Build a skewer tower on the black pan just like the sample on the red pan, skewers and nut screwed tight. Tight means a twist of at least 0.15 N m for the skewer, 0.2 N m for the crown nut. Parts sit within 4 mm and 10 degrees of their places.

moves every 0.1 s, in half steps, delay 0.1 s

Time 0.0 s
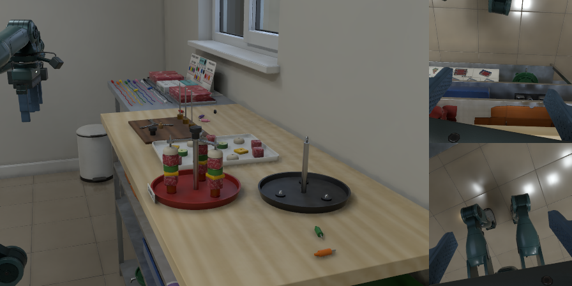C517 R380578563500600500514500401110e380537489 L360587623500600499484501599110e334552691

hold
R500496500 L500496500
R500486500e500486500 L500486500e500486500
R500472500e500472500 L500472500e500472500
R500460500e500460500 L500460500e500460500
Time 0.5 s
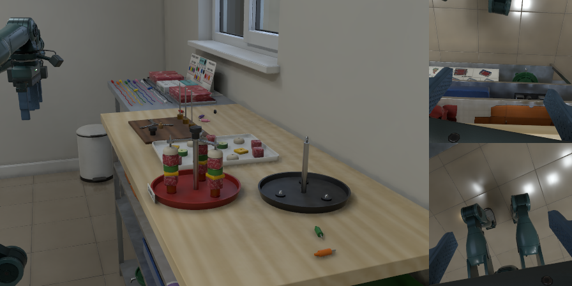C517 R380576563500600501514500401110e380536489 L360584623500600499484501599110e334550691

R500452500e499456502 L500452500e501454498
R500448500e499454502 L500448500e501454498
R500454500e500456500 L500454500e501458498
R500458500e500458500 L500458500e500458500
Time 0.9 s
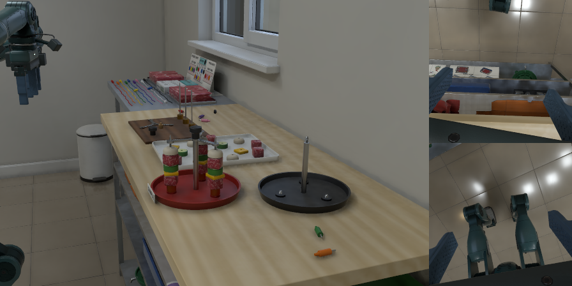C517 R380565563500600500514500401110e380527489 L360574623501600499484501599110e334541691

R500460500e500458500 L500460500e500458500
R500460500e500458500 L500460500e500458500
R500458500e500458500 L500458500e500458500
R500458500e500458500 L500460500e500460500
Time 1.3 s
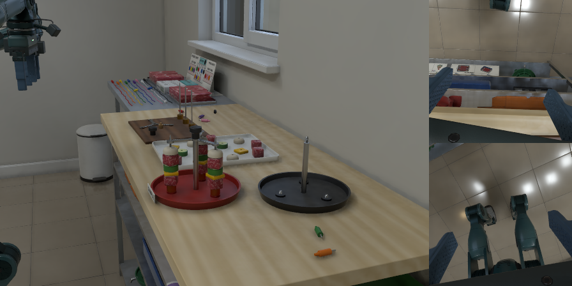C517 R380557563500600500514500401110e380517489 L360565623501600499484501599110e334532691

R500460500e500458500 L500460500e500460500
R500460500e500460500 L500460500e500458500
R500460500e500460500 L500460500e500458500
R500464500e500462500 L500464500e500462500
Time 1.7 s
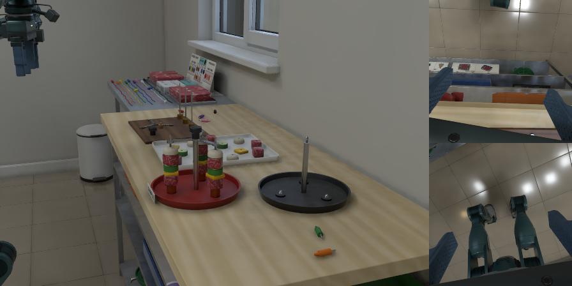C517 R380547563500600500514500401110e380506489 L360555623501600499484501599110e334521691

R500474500e503466499 L500474500e499468502
R500488500 L500488500
hold
hold
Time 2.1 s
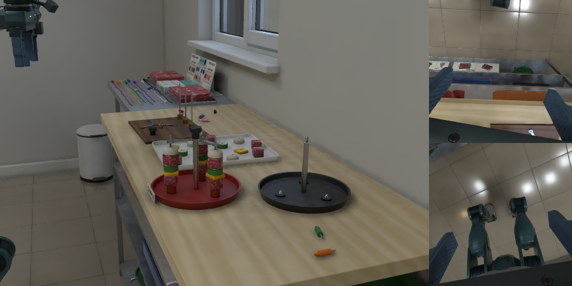C517 R380543563500600500514500401110e380502489 L360552623500600499484501599110e334517691

hold
hold
hold
B503499496
B511498488
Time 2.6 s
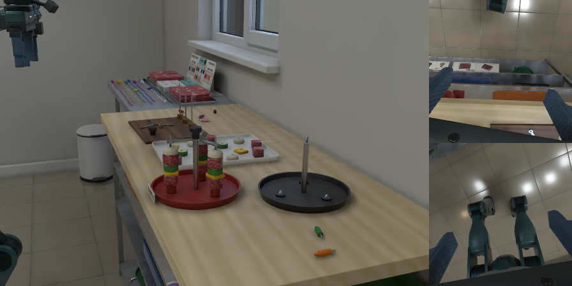C517 R380543563500600500514500401110e380502489 L360552623501600499485501599110e334517691

B520496478
B529494468
B538492459
B545490450
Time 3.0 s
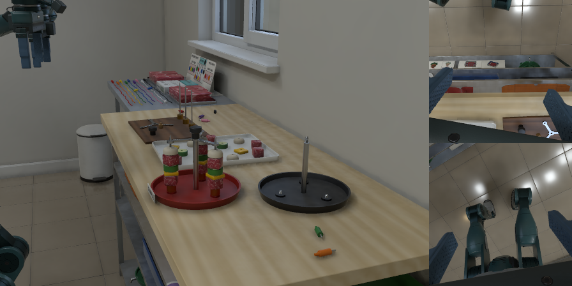C517 R391543554501600500505500400110e384502480 L377552616501600499494501600110e358517686

B551488443
B557486437
B561485432
B565483427
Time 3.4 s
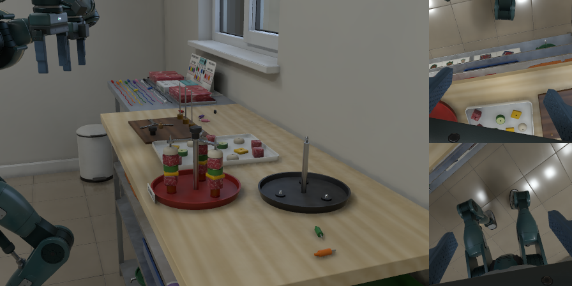C517 R409543536501600500489500401110e390502467 L405552599500600499510501600110e390517674

B567483425
B568482423
B568482423
B566483425
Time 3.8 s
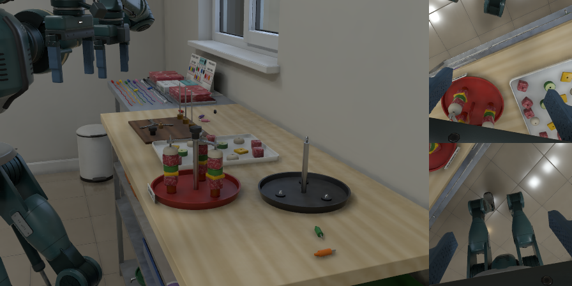C517 R429543506500600500467500406110e394502444 L439552569500600499532501595110e441517645

B564484428
B560485433
B556486438
B550488444
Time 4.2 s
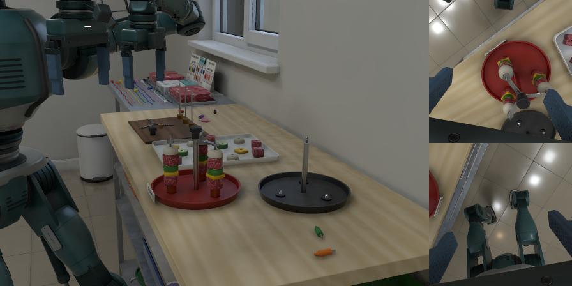C517 R441543474501600500448500415110e393502421 L463552534500600499551501586110e482517607

B543490452
B535493461
B527495470
B518496479
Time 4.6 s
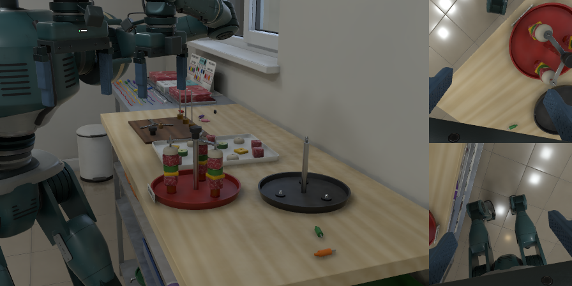C517 R444543453501600500437501422110e390502405 L475552509500600500562501578110e506517577

B509498489
hold
hold
hold
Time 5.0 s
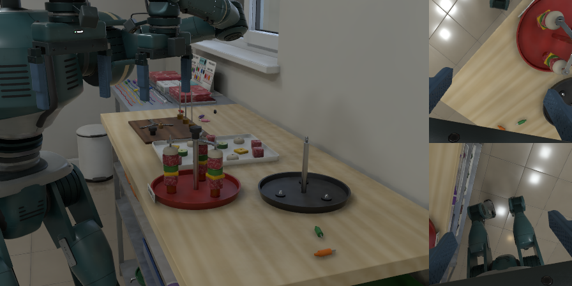C517 R445543449501600500435501424110e389502401 L477552504500600499564501577110e511517568

hold
L500500500500498500460
L501500513500494500460
L504502527500486500460
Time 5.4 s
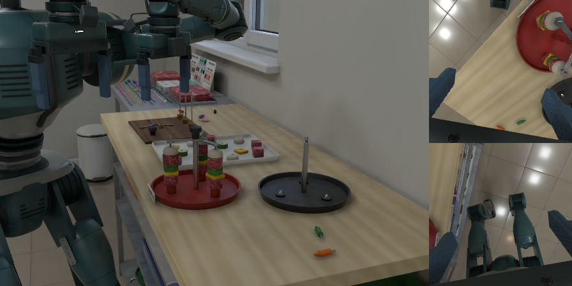C517 R445543449501600500435500424110e389502401 L477552504500600499564501577099e511517568

L508504552500470500460
L511506577500458500460
L515508600500446500460
L520510615502436501460
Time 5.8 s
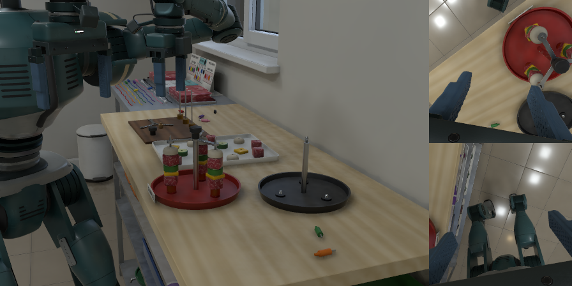C517 R445543449501600500435501424110e389502401 L479553517500600499543501590063e508519581

L520512621502432501465
L517510622503432499500
L518510620503434499500
L519510619502434501500
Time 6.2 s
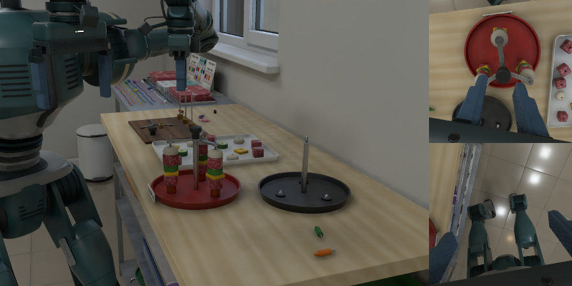C517 R445543449501600500435501424110e389502401 L483555543501600499494501600027e492529609

L519512619502432501500e357528588
L520510621502432501500e338498575
Re498500499 L519510623502432501500e326466555
L519510623503432499500e330442531
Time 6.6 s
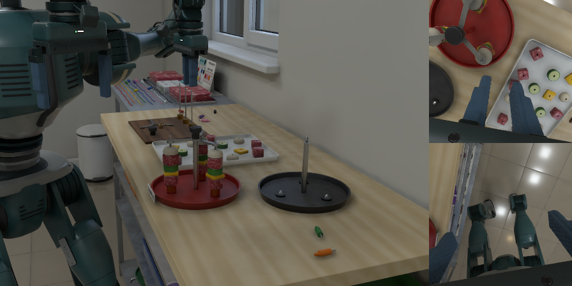C517 R445543449501600500435500424110e389502401 L487558571499600499442501581024e452533631

L520508626503432499500e355440508
L518508625503432499500
L516512624503432499500
L512514625503432499500
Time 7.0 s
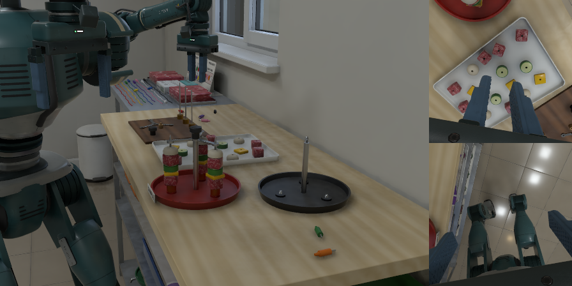C517 R445543449501600500435500424110e389502401 L491560595500600500412500548024e431526632

L506514624503432499500
L500516622503430499500e464514494
L496518623503430499500e481544499
L494518622502432501500e497558503
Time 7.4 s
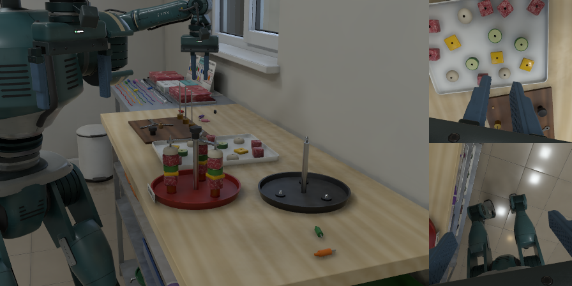C517 R445543449501600500435501424110e389502401 L491563621500600500400500499024e420526630

L489520622502432501500e502554501
L485520621503432499500e500530500
L483520622503432499500e500508500
L480522623502432501500e502478501
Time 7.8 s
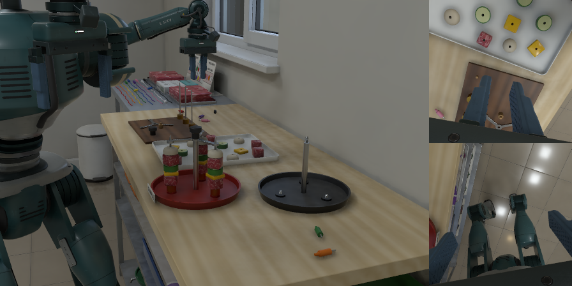C517 R445543449501600500435501424110e389502401 L488567646500600500413500451024e419536630

L480524623502432501500e514472503
L479524621502432501500
L481528615503434499500
L484530608504436500500
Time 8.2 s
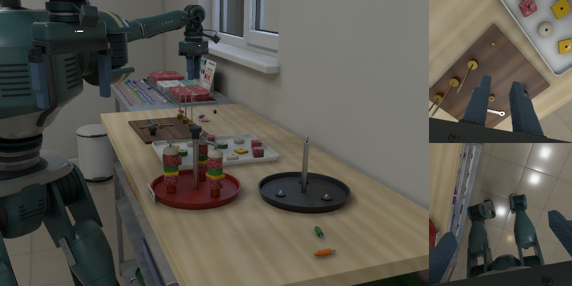C517 R445543449501600500435500424110e389502401 L483572672500600499448499415024e422533631

L489532594504442501500
L493532579502450501500
L496530554502464501500
L499524532504478501500
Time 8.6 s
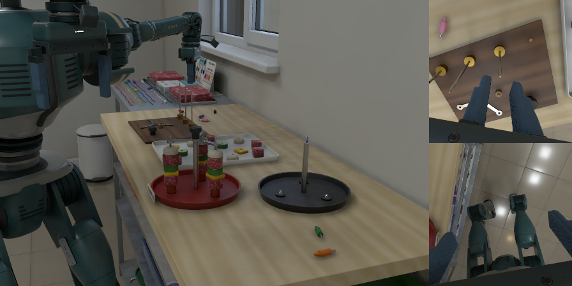C517 R445543449501600500435500424110e389502401 L481579690500600499486499401024e433532632

L501512515504490501500
L502504505
hold
hold
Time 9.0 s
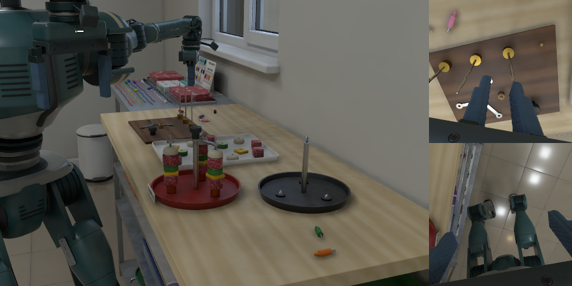C517 R445543449501600500435500424110e389502401 L481582693500600500493500400024e437533632

hold
hold
L499500502
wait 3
L504502491
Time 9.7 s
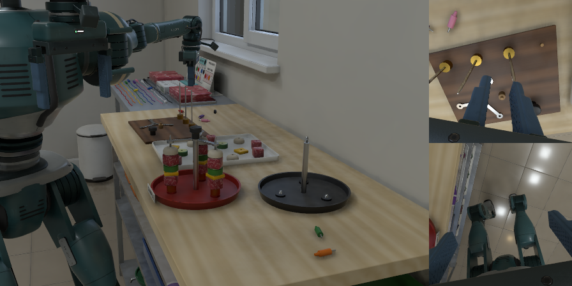C517 R445543449501600500435500424110e389502401 L481582693500600500493500400024e437533632

L505508482498500499500
L503522480
L502534484e482528497
L502542490
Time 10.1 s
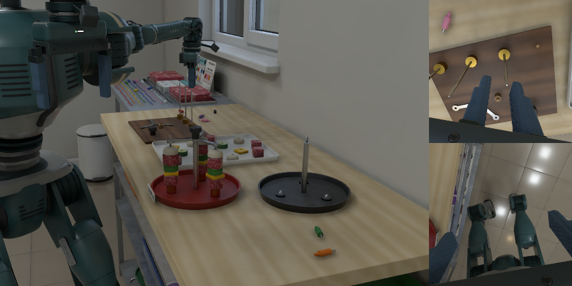C517 R445543449501600500435500424110e389502401 L481584690500600499493499400024e435534632

L501544496
L500536500
L500526500
L500514500
